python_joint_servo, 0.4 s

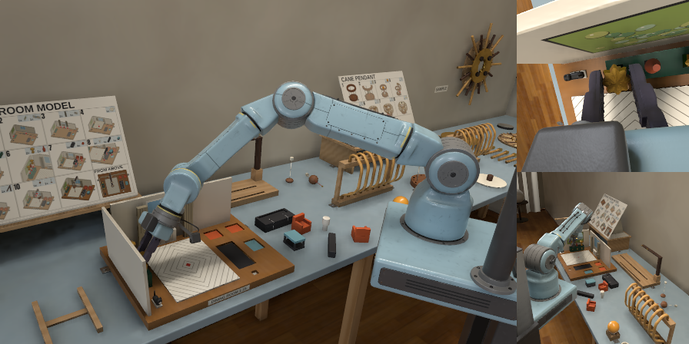R joints -5 72 37 71 -24 23 -34, 691 350 90, 23 53 -81, 83 -55 -12, 26. Torso joints 587. Base. Camera 176 1079 702, 30 -87 -40, -93 -35 7
arm.servo_j([-0.082, 1.252, 0.643, 1.234, -0.414, 0.400, -0.588])
arm.gripper.move(0.026)
torso.move(0.587)
base.move(0.000, 0.000, 0.000)

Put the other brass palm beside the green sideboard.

arm.servo_j([-0.043, 1.276, 0.689, 1.264, -0.413, 0.330, -0.615])
arm.gripper.move(0.000)
